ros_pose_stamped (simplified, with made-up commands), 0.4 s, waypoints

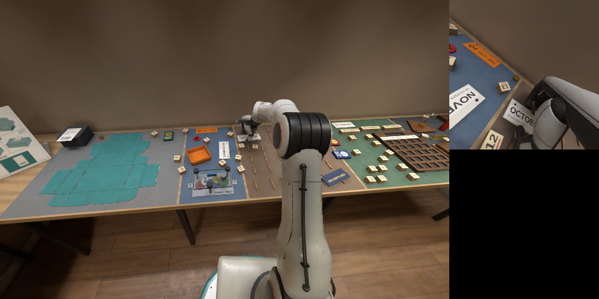R 816 57 775, 0 0 -100, 98 19 0, 33, tips 22 28 161, 22 104 162, 9 62 105, -14 57 94, -30 55 84. Base. Camera 25 159 1433, 72 2 -70, 3 -100 0
pose: {position: {x: 0.8165, y: 0.0569, z: 0.7753}, orientation: {x: -0.637, y: -0.771, z: -0.001, w: 0.001}}
gripper: {position: 0.0335}
thumb: {thumb_x: 0.0219, thumb_y: 0.0283, thumb_z: 0.1609}
index: {index_x: 0.0221, index_y: 0.1044, index_z: 0.1623}
middle: {middle_x: 0.0089, middle_y: 0.0619, middle_z: 0.1055}
ring: {ring_x: -0.0139, ring_y: 0.0572, ring_z: 0.0936}
little: {little_x: -0.0299, little_y: 0.0553, little_z: 0.0844}
base: {forward: 0.0000, left: 0.0000, turn_left: 0.000}

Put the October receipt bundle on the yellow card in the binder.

pose: {position: {x: 0.8163, y: 0.0567, z: 0.7695}, orientation: {x: -0.637, y: -0.770, z: -0.001, w: 0.001}}
gripper: {position: 0.0258}
thumb: {thumb_x: 0.0232, thumb_y: 0.0335, thumb_z: 0.1547}
index: {index_x: 0.0235, index_y: 0.0991, index_z: 0.1561}
middle: {middle_x: 0.0089, middle_y: 0.0619, middle_z: 0.1063}
ring: {ring_x: -0.0139, ring_y: 0.0573, ring_z: 0.0930}
little: {little_x: -0.0303, little_y: 0.0561, little_z: 0.0838}
